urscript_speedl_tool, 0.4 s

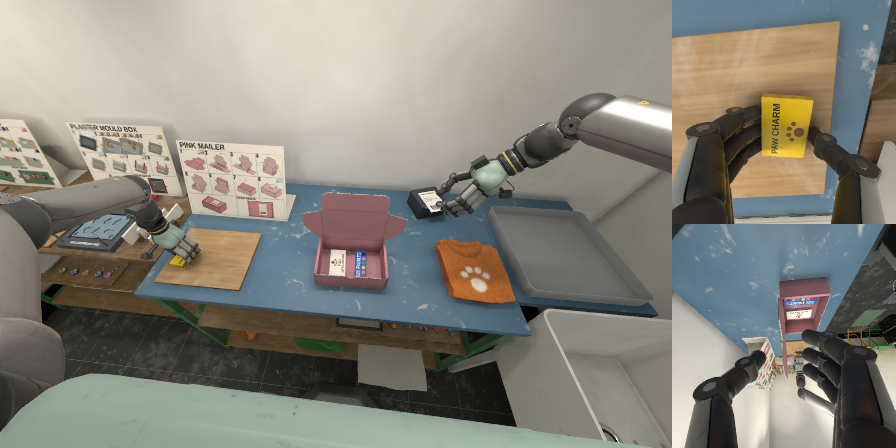R 297 424 458, -64 77 7, -10 1 -100, 42, tips 0 -30 145, 23 29 146, 0 29 146, -23 29 147. L -551 690 452, 0 100 0, -97 0 26, 50, tips 0 35 145, 23 -33 146, 0 -32 146, -23 -32 146. Base. Head 6 49. Camera 1540, 0 76 65, 100 0 0

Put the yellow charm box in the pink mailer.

speedl(in_tool([0.000, 0.000, 0.000, 0.00, 0.00, 0.00]), a=5) # right
rq_move(170) # right
set_thumb([0.000, 0.000, 0.000]) # right
set_index([0.000, 0.000, 0.000]) # right
set_middle([0.000, 0.000, 0.000]) # right
set_ring([0.000, 0.000, 0.000]) # right
speedl(in_tool([0.000, 0.000, 0.000, 0.00, 0.00, 0.00]), a=5) # left
rq_move(191) # left
set_thumb([0.000, -0.041, -0.011]) # left
set_index([0.000, 0.019, -0.005]) # left
set_middle([0.000, 0.020, -0.005]) # left
set_ring([0.000, 0.020, -0.005]) # left
set_base([0.000, 0.000, 0.000])
set_head([0.00, 0.00])
